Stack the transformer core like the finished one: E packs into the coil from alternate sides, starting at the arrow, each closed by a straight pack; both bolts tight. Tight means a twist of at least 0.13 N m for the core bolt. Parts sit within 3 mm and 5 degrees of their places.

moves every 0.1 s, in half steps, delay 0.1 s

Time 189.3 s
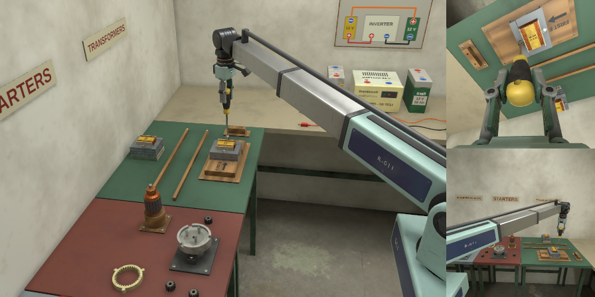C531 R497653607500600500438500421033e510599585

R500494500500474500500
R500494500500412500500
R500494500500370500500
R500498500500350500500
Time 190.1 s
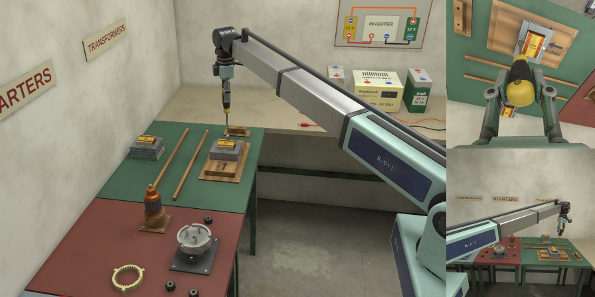C531 R497652607500600500535500406033e509598585

R500500500500338500500
R500500500500338500500
R500500500500338500500
R498500500500338500500
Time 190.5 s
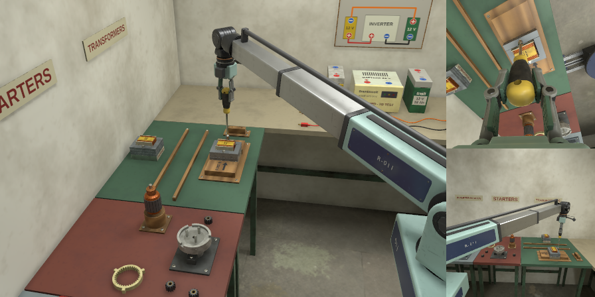C531 R497652607500600500589500454033e509598585

R498498500500338500500
R498498500500338500500
R500498500500338500500
R500500500500338500500
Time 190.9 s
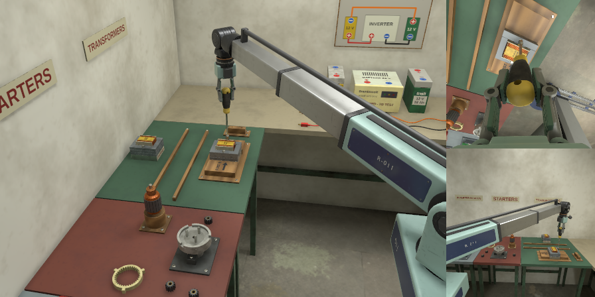C531 R497652607500600500593500536033e509598585

R500500500500338500500
R500500500500338500500
R500500500500338500500
R500500498500338500500
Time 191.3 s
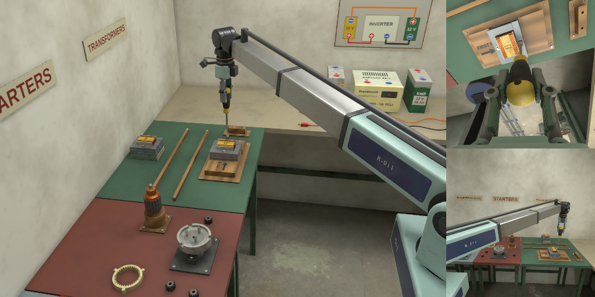C531 R497652607500600500535500594033e509598585

R500500498500338500500
R500500498500338500500
R500500500500338500500
R500500500500346500500
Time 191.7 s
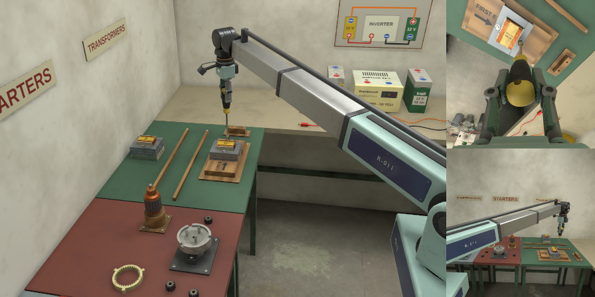C531 R497652607500600500444500583033e509598585

R500500500500386500500
R500498500500432500500
hold
hold
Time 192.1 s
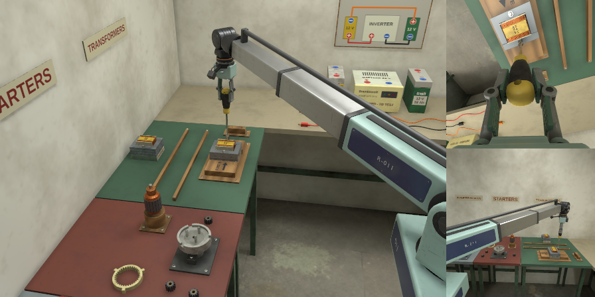C531 R497652607500600500411500546033e509598585

R500500500500496500500
hold
hold
hold
R502500500
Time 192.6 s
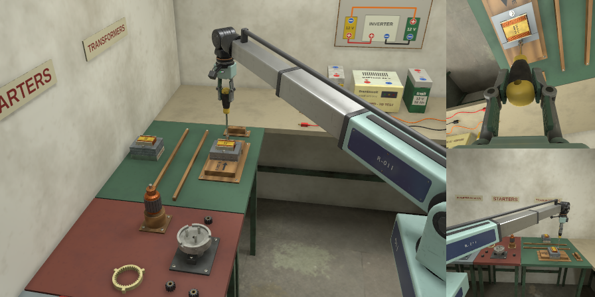C531 R497652607500600500411500545033e509598585

R502506500
R502510500
R500510500
R500510500
R500510500500500500500
hold
